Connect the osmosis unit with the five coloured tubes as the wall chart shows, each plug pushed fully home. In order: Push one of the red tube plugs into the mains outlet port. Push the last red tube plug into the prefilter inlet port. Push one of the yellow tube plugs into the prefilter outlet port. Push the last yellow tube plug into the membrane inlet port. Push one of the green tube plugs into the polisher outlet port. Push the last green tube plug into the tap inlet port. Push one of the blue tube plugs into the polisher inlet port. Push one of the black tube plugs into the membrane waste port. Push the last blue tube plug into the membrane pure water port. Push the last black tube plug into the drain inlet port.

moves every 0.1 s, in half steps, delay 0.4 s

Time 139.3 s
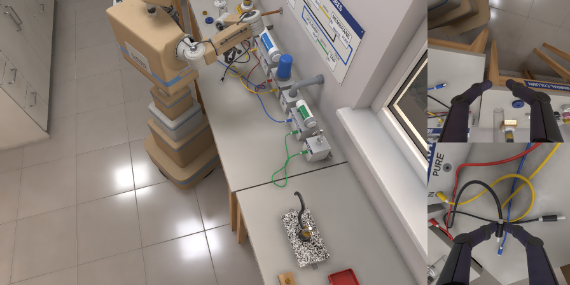C559 R515808585519595525431531435007t500490644i500514645e534714534 L434800648526595518453496588024t500521646i500481646e397693666

R536500473506566517500
R532502472504566517500
R530504473502566518500
R532504474500566517500
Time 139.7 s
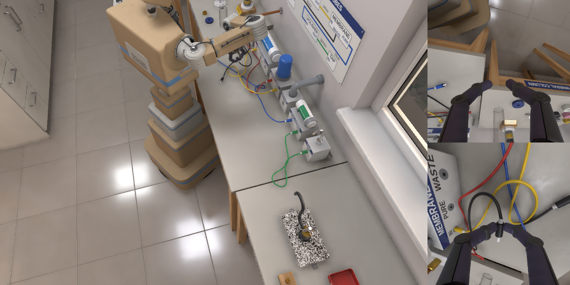C559 R524809583518595524405523480007t500490644i500514645e538716527 L434800648526595518453496588024t500521646i500481646e397693666

R533504474498568516500e503504486
R533508476499568515500e503506493
R535510481497570514500
R535514488495568513500
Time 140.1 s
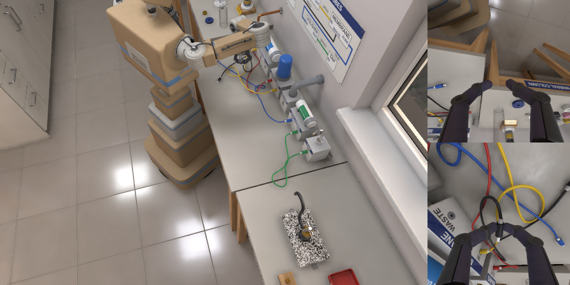C559 R531810577516597518405510529007t500490644i500514645e540719520 L434800648526595519453496588024t500521646i500481646e397693666

R533522491491566512500
R533522502493560508500
R534522507494550504500
R529516507497528503500
